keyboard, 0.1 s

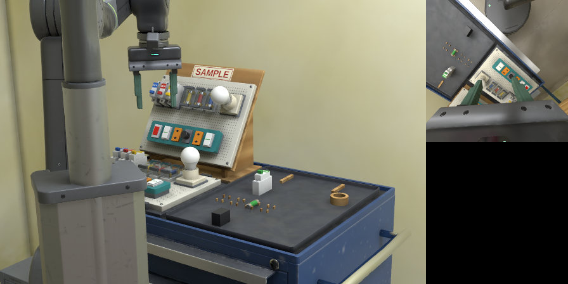R -130 305 1461, 0 100 0, -99 0 -16, 62. Base. Camera 547, -1 26 96, 100 2 0

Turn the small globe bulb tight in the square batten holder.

esc
